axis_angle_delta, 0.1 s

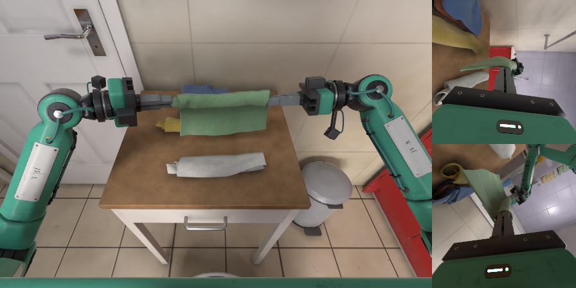R 538 -134 983, 7 99 -15, -93 12 36, 2. L 533 116 984, 36 -91 -20, -11 -26 96, 3. Base. Head 0 50. Camera 131 0 1307, 64 0 -77, 0 -100 0

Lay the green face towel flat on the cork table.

right position: -0.1 0.0 -0.3; rotation: -0.16 -0.97 0.17 9.3; gripper: 0.0
left position: -0.2 0.0 -0.3; rotation: 0.49 -0.87 0.07 9.2; gripper: 0.0
base: 0.0 0.0 0.0
